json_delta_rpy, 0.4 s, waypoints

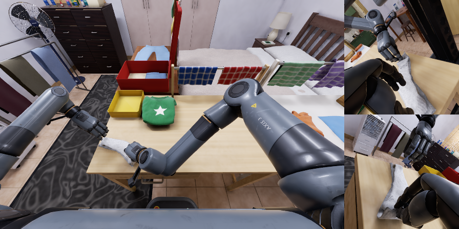R 337 187 821, 9 16 -98, 65 73 18, 0, tips 16 44 122, 24 54 125, 6 50 123, -13 48 121. L 435 384 870, -4 -9 -99, 38 92 -10, 45, tips 17 -16 123, 26 -78 125, 6 -78 124, -15 -78 121. Base. Head 0 50. Camera 127 0 1400, 64 0 -77, 0 -100 0

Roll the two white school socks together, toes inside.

{"right": {"position": {"x": 12.5, "y": 11.8, "z": 3.5}, "rotation": {"roll": -12.9, "pitch": 11.1, "yaw": -1.7}, "thumb": {"thumb_x": 5.9, "thumb_y": 27.8, "thumb_z": -15.0}, "index": {"index_x": -2.0, "index_y": -21.2, "index_z": -10.2}, "middle": {"middle_x": 0.0, "middle_y": -6.2, "middle_z": -3.4}, "ring": {"ring_x": -0.1, "ring_y": -0.1, "ring_z": 0.0}}, "left": {"position": {"x": 0.1, "y": 0.2, "z": 0.3}, "thumb": {"thumb_x": 0.1, "thumb_y": 0.1, "thumb_z": 0.0}, "index": {"index_x": -0.1, "index_y": -0.2, "index_z": 0.0}, "middle": {"middle_x": 0.0, "middle_y": -0.3, "middle_z": 0.0}, "ring": {"ring_x": -0.1, "ring_y": 0.4, "ring_z": 0.0}}, "base": {"forward": 0.0, "left": 0.1, "turn_left": 0.0}}
